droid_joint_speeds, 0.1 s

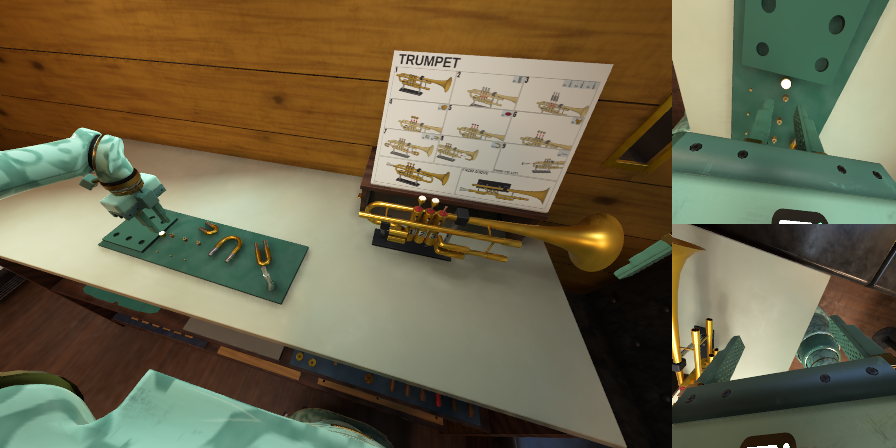R joints 90 79 -66 125 -130 133 -122, 360 -360 240, -1 0 -100, -87 -50 1, 110. L joints 94 80 -104 79 -112 87 -119, 423 578 68, 0 -1 -100, 100 -4 0, 27. Torso joints 330. Base. Head 15 48. Camera 145 20 525, 65 17 -74, 26 -97 0

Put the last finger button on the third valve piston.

[0.00, 0.00, 0.00, 0.00, 0.00, 0.00, 0.00, 0.00, -0.12, -0.04, -0.01, -0.17, 0.13, -0.16, -0.09, 0.75, 0.000, 0.000, 0.000, 0.00, 0.00, 0.00]
